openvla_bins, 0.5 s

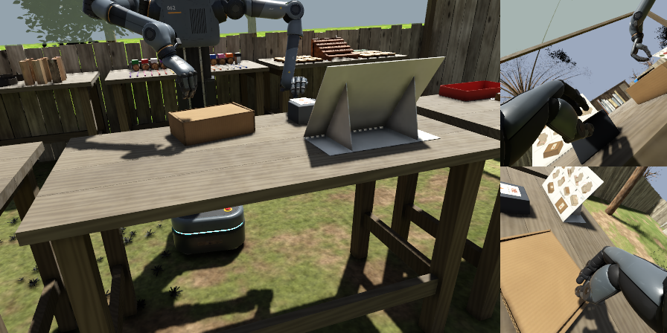R -218 -259 1220, 3 85 52, 79 29 -53, 2, tips 17 34 123, 24 53 124, 6 51 125, -13 53 121. L 202 -318 1535, -11 80 -59, 10 60 80, 26, tips 17 -26 124, 25 -68 125, 6 -68 125, -14 -68 121. Base. Camera 1249, -4 -92 -39

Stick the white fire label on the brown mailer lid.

128 128 128 128 128 128 0 128 133 128 128 126 128 128 128 128 128 127 128 138 143 99 128 128 128 35 129 120 126 128 132 127 128 132 127 128 130 128 128 128 128
